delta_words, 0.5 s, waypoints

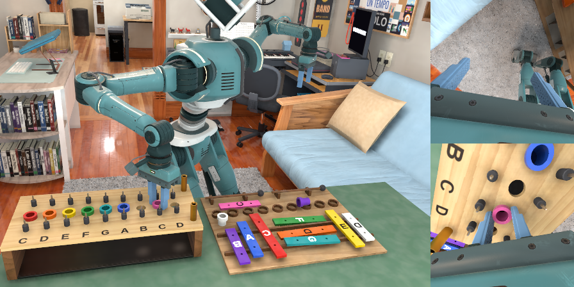R -123 585 880, -1 100 -1, -83 0 56, 31. L 428 410 1644, 0 100 0, -51 0 -86, 110. Base. Camera 704, 3 41 91, 100 -6 0

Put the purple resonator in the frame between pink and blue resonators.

R up 7 open 15 L right 0 B500500500
